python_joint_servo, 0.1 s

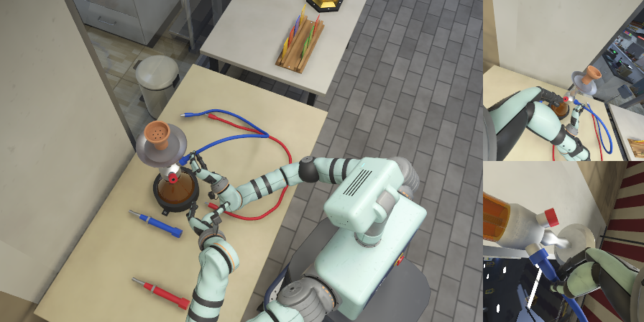R joints 66 2 -64 58 -52 -88 87, 639 65 1015, 88 -45 15, 19 61 77, 9, tips 15 27 105, 19 50 107, 7 48 107. L joints 45 87 15 132 -112 94 -79, 408 219 1237, 32 -86 -40, -77 -48 43, 81, tips 13 10 103, 18 -89 104, 3 -89 105. Torso joints 223. Base. Camera 86 466 2260, 30 -35 -89, -75 -66 0
right.servo_j([1.151, 0.041, -1.118, 1.018, -0.913, -1.528, 1.520])
right.gripper.move(0.009)
right.move_thumb(0.015, 0.027, 0.105)
right.move_index(0.019, 0.050, 0.107)
right.move_middle(0.007, 0.048, 0.107)
left.servo_j([0.791, 1.521, 0.260, 2.295, -1.949, 1.633, -1.375])
left.gripper.move(0.081)
left.move_thumb(0.013, 0.010, 0.103)
left.move_index(0.018, -0.089, 0.104)
left.move_middle(0.003, -0.089, 0.105)
torso.move(0.223)
base.move(0.000, 0.000, 0.000)

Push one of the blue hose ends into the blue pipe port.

right.servo_j([1.152, 0.041, -1.119, 1.021, -0.911, -1.526, 1.512])
right.gripper.move(0.029)
right.move_thumb(0.013, 0.018, 0.104)
right.move_index(0.019, 0.062, 0.106)
right.move_middle(0.003, 0.062, 0.106)
left.servo_j([0.785, 1.520, 0.266, 2.296, -1.949, 1.634, -1.377])
